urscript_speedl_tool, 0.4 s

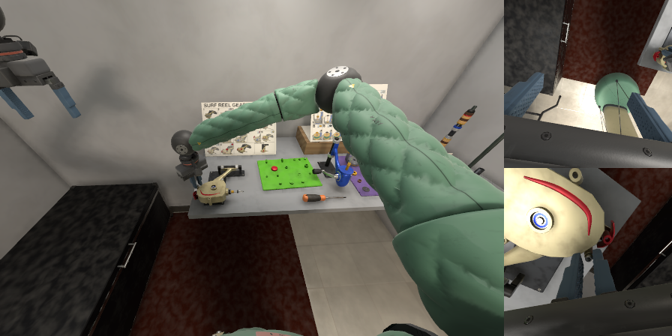R -233 540 512, 0 100 0, -67 0 -74, 14. L -532 193 438, 0 100 0, 100 0 7, 110. Base. Head -4 41. Camera 1426, 0 66 75, 100 0 0

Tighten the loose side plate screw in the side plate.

speedl(in_tool([0.000, 0.000, 0.000, 0.00, 0.00, -2.04]), a=5) # right
rq_move(222) # right
speedl(in_tool([0.000, 0.000, 0.000, 0.00, 0.00, 0.00]), a=5) # left
rq_move(0) # left
set_base([0.000, 0.000, 0.000])
set_head([0.00, 0.00])
